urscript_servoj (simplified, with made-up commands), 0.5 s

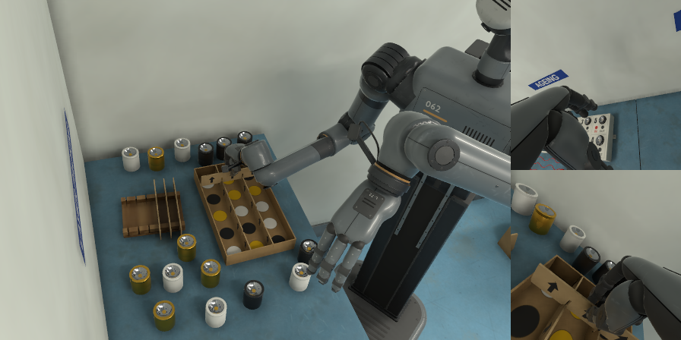R joints -21 11 12 108 -26 -100 102, 259 -530 84, -5 -8 -100, -49 -87 9, 0, tips 16 39 123, 24 54 124, 6 54 124, -14 43 56. L joints 101 42 -64 74 -107 87 -127, 619 -19 535, 0 0 -100, -100 0 0, 96, tips 17 13 122, 29 -106 123, 6 -107 125, -18 -107 121. Torso joints 786. Base. Camera 1102 118 1186, -58 -39 -71, -63 77 9
right: servoj([-0.3688, 0.1923, 0.2063, 1.8799, -0.4533, -1.7487, 1.7738])
right: rq_move(255)
right: set_thumb([0.016, 0.039, 0.123])
right: set_index([0.024, 0.054, 0.124])
right: set_middle([0.006, 0.054, 0.124])
right: set_ring([-0.014, 0.043, 0.056])
left: servoj([1.7667, 0.7324, -1.1093, 1.2968, -1.8745, 1.5160, -2.2146])
left: rq_move(0)
left: set_thumb([0.017, 0.013, 0.122])
left: set_index([0.029, -0.106, 0.123])
left: set_middle([0.006, -0.107, 0.125])
left: set_ring([-0.018, -0.107, 0.121])
set_torso([0.786])
set_base([0.000, 0.000, 0.0000])

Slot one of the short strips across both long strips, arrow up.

right: servoj([-0.3690, 0.1927, 0.1957, 1.8406, -0.4507, -1.7191, 1.8007])
right: set_thumb([0.019, 0.051, 0.118])
right: set_index([0.023, 0.047, 0.122])
right: set_middle([0.006, 0.047, 0.121])
right: set_ring([-0.013, 0.043, 0.056])
left: servoj([1.7679, 0.7313, -1.1091, 1.2943, -1.8740, 1.5166, -2.2160])
set_base([0.000, 0.000, -0.0002])
